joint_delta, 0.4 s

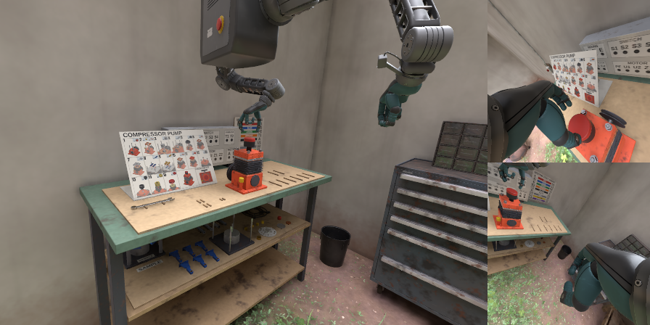R joints 116 -3 133 133 101 80 5, 295 -379 382, 0 1 -100, 65 76 0, 7, tips 17 31 106, 18 62 107, 7 44 74, -10 40 66. L joints 37 57 -79 133 80 -103 -117, 182 212 306, 0 0 -100, 97 -24 0, 59, tips 15 -10 124, 24 -84 125, 7 -84 125, -10 -40 66. Torso joints 700. Base. Camera -367 -807 425, 45 86 -24, 89 -44 6

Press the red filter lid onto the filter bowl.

R500500500500500500500499t500500500i500500500m500500499r500500500 L503499503506507496508499t500500500i500500500m500500500r500500499 B500500500
